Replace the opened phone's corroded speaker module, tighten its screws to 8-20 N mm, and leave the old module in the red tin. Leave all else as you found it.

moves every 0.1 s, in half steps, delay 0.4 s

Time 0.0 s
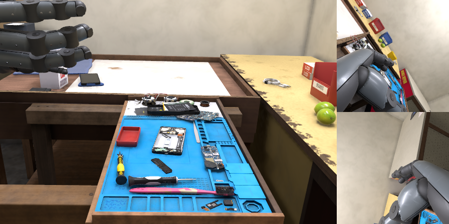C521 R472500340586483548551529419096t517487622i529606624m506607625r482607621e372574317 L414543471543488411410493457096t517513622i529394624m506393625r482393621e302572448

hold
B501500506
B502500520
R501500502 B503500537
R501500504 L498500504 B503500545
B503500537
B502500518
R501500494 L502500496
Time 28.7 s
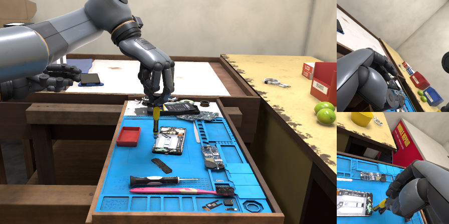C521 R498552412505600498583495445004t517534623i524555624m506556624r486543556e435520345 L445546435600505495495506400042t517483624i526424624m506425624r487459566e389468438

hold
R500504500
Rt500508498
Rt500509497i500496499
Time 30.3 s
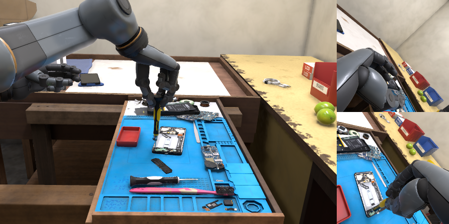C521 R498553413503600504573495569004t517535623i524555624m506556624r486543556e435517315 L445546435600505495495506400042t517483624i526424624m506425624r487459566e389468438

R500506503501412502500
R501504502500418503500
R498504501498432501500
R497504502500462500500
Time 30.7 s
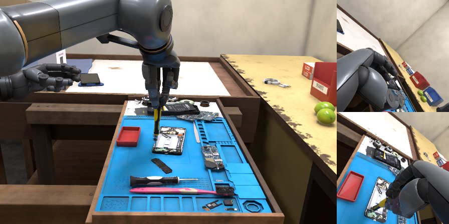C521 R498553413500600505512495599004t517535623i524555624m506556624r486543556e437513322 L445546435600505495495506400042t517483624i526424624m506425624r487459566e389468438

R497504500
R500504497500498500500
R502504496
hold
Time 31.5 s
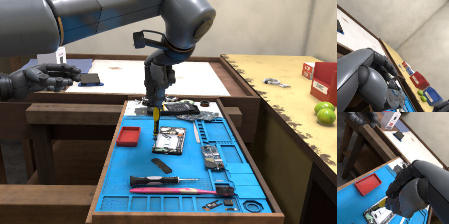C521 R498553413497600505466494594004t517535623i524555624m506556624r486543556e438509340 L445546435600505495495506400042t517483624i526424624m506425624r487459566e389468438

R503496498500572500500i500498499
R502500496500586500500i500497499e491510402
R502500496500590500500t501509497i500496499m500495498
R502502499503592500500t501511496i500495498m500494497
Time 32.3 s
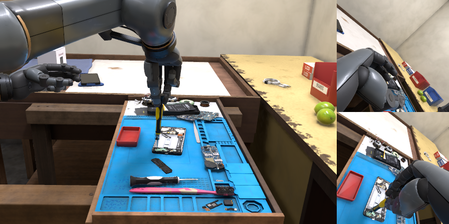C521 R499552412501600505544496590004t517535623i524555625m506556624r486543556e436512316 L445546435600505495495506400042t517483624i526424624m506425624r487459566e389468438

R500500497500614500500
R499498498500614500500
R499498498500614500500e506502605
R497500500497612500500
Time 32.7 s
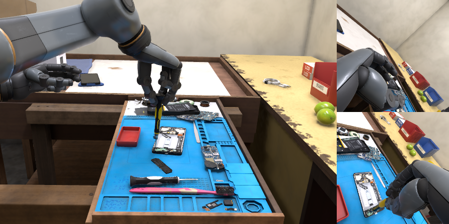C521 R499552411504600504593495537004t517535623i524555624m506556624r486543556e436516318 L445546435600505495495506400042t517483624i526424624m506425624r487459566e389468438

R494498499497578500500
hold
Rt500509497i500496499
R499500496498502501500t500506498i500497499m500496498
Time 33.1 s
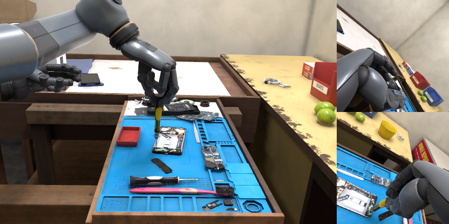C521 R499552411506600500590495457004t517535623i524555624m506556624r486543556e437517339 L445546435600505495495506400042t517483624i526424624m506425624r487459566e389468438

hold
Ri500497499 L500500500
R500500503 L500500500
R498502501
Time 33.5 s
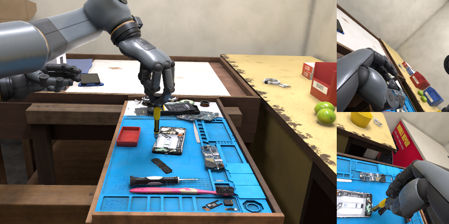C521 R498552411506600499583494444004t517535623i524555624m506556624r486543556e436517344 L445546435600505495495506400042t517483624i526424624m506425624r487459566e389468438

R498504501
hold
hold
Rt500508498m500495498
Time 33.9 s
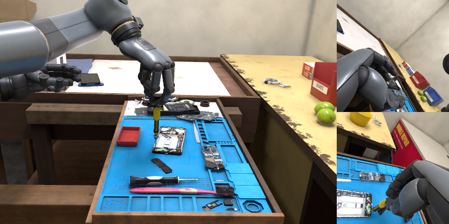C521 R498552411506600498583494444005t517535623i524555624m506556624r486543556e436517344 L445546435600505495495506400042t517483624i526424624m506425624r487459566e389468438

hold
R499498498
Rt501509497i500496499
R500500497m500494497
hold
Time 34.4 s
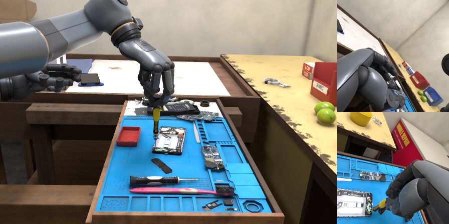C521 R498552411506600498583494444005t517535623i524555624m506556624r486543556e436517344 L445546435600505495495506400042t517483624i526424624m506425624r487459566e389468438

hold
hold
hold
hold
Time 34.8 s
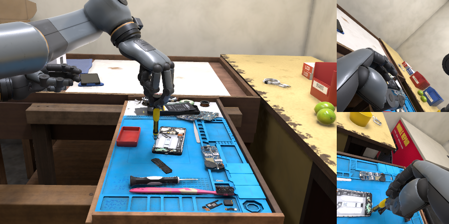C521 R498552411506600498583494444004t517535623i524555625m506556624r486543556e436518344 L445546435600505495495506400042t517483624i526424624m506425624r487459566e389468438

hold
R500502503
R500504503
R500506500
R499506498
R499506498t500510497
Ri500495498m500494497
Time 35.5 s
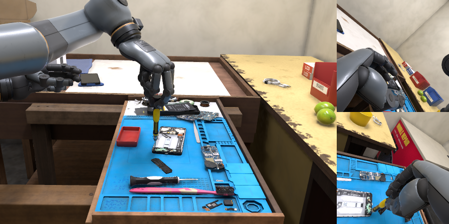C521 R498553411506600498583494444004t517535623i524555625m506556624r486543556e436518344 L445546435600505495495506400042t517483624i526424624m506425624r487459566e389468438

hold
Rt501510497
R500506500498492501500
R503506500498454501500
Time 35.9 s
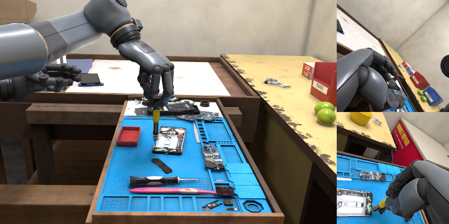C521 R498553411506600499583494444004t516535622i524555625m506556624r486543556e436518344 L445546435600505495495506400042t517483624i526424624m506425624r487459566e389468438

R504506502500412500500e508496407
R503506500501390502500
R501506502500386503500
R501506504500386500500
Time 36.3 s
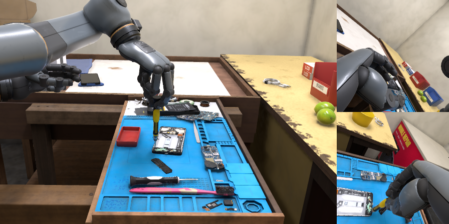C521 R498553412506600499590494456004t517535623i524555624m506555624r486543556e436518340 L445546435600505495495506400042t517483624i526424624m506425624r487459566e389468438

R501506504500386500500e492480435
R500506503500394500500
R502506499501404502500e502472486
R500506500501408502500
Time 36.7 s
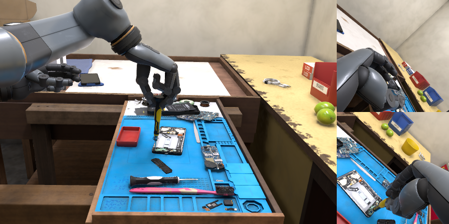C521 R499553412504600503593495535004t517535623i524555624m506555624r486543556e436516320 L445546435600505495495506400042t517483624i526424624m506425624r487459566e389468438

R501506502500410500500
R500506503500410500500
R497504502501414502500
R497504502501418502500
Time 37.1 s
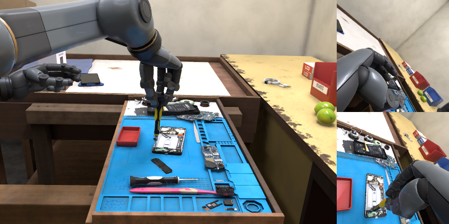C521 R499553413501600505546495589004t517535623i524555624m506556624r486543556e436511316 L445546435600505495495506400042t517483624i526424624m506425624r487459566e389468438

R496504501500428500500
R496504501500456500500
R497504500498484501500
R499504498
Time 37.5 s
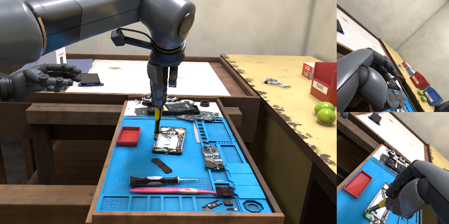C521 R498553413498600505485495599004t517535623i524555624m506556624r486543556e438510332 L445546435600505495495506400042t517483624i526424624m506425624r487459566e389468438

hold
R500502497
R500496500
R500492500500508500500
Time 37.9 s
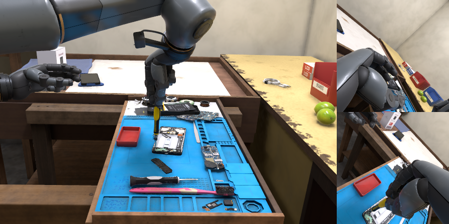C521 R498553414497600505466495594004t517535623i524555624m506556624r486543556e438508341 L445546435600505495495506400042t517483624i526424624m506425624r487459566e389468438

R503492500500536500500t501507498i500498499m500496498
R505496496500566500500e500510403
R503498495500580500500t501508498i500497499m500495498
R502500496502584499500t501509497i500496499
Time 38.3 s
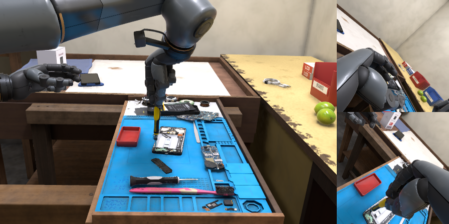C521 R498552414497600504468495595004t517535623i524555624m506556624r486543556e438508339 L445546435600505495495506400042t517483624i526424624m506425624r487459566e389468438

R502500499502588499500t501511497i500495499m500494498
R499502498503590500500m500494497e490506455
R499500498503590500500
R499500496503594500500i500495498
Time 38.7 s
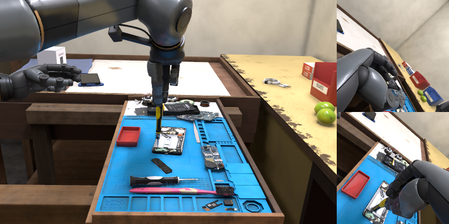C521 R499552413500600504522496597004t517535623i524555624m506556624r486543556e437509320 L445546435600505495495506400042t517483624i526424624m506425624r487459566e389468438

R500498497502602499500
R500500497500610500500
R498500497500614500500
R498498497499614498500
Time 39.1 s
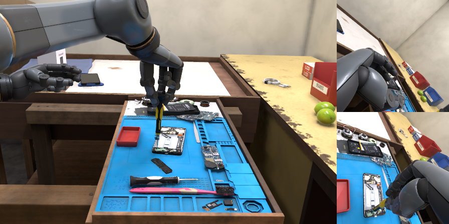C521 R499552412503600505578495563004t517535623i524555625m506556624r486543556e436510315 L445546435600505495495506400042t517483624i526424624m506425624r487459566e389468438

R496498498497614500500e501504611
R493498498498598501500
R494498499497554500500
hold
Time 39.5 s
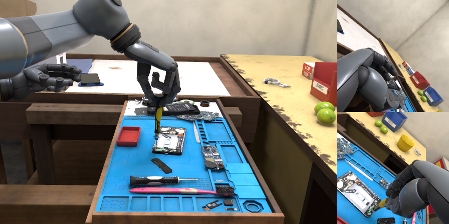C521 R499552411506600502599495486004t517535623i524555625m506556624r486543556e438514329 L445546435600505495495506400042t517483624i526424624m506425624r487459566e389468438

R499500496t500509497i500496499m500495498
Rt500506498i500497499m500496498
hold
R500500503
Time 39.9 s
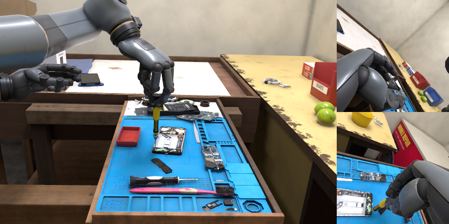C521 R498552411506600499583494445004t517535623i524555625m506556624r486543556e437514343 L445546435600505495495506400042t517483624i526424624m506425624r487459566e389468438

R499502506
R501502507
R501502504
hold
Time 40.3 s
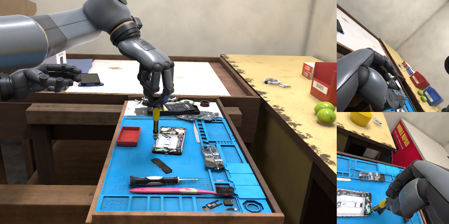C521 R498552411506600498583494445005t517534623i524555625m506556624r486543556e437514342 L445546435600505495495506400042t517483624i526424624m506425624r487459566e389468438

hold
hold
R500502500
R500504500
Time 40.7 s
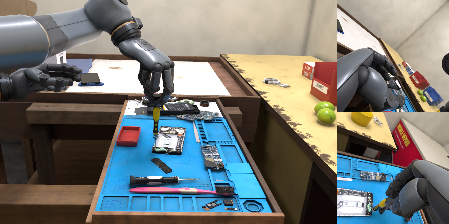C521 R498552412506600498583494445005t517534623i524555625m506556624r486543556e437515344 L445546435600505495495506400042t517483624i526424624m506425624r487459566e389468438

R498506501500502500500
R500506500
R500506500t501508498
Rt501509497m500495498
Rt501510497i500496499
Rt501511497m500494498
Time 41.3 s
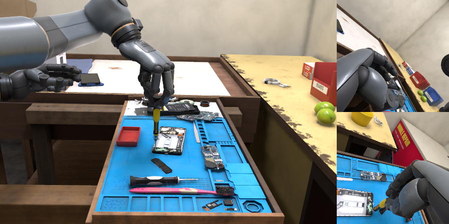C521 R498553412506600498583494444004t517534623i524555625m506556624r486543556e437515344 L445546435600505495495506400042t517483624i526424624m506425624r487459566e389468438

Ri500495498
R500506500500470500500
R501506502500426500500e508494417
R502506499500396503500
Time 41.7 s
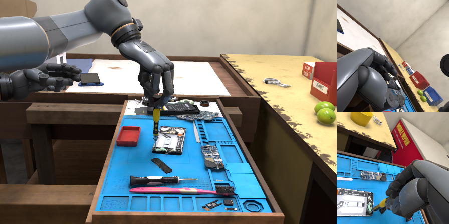C521 R498553412506600498583494444004t517535623i524555625m506556624r486543556e437515344 L445546435600505495495506400042t517483624i526424624m506425624r487459566e389468438

R500506497500386503500
R500506500500386500500
R500506503500386500500e489484425
R498506501500392500500e493472449
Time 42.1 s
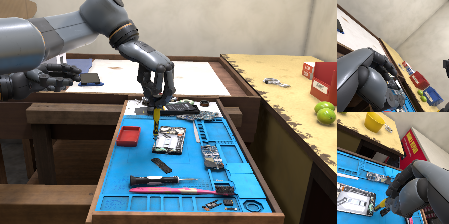C521 R498553412506600500597494476004t517535623i524555624m506556624r486543556e438514330 L445546435600505495495506400042t517483624i526424624m506425624r487459566e389468438

R499506498501404502500
R500508497501410502500
R500508500501412502500
R501506502500414500500
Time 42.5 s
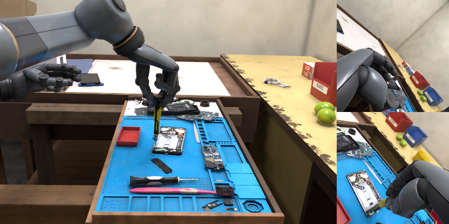C521 R498553413504600504583495555004t517535623i524555624m506556624r486543556e436510315 L445546435600505495495506400042t517483624i526424624m506425624r487459566e389468438

R498506501500414500500
R498506501500416503500
R498506501500416503500
R496506501500438500500
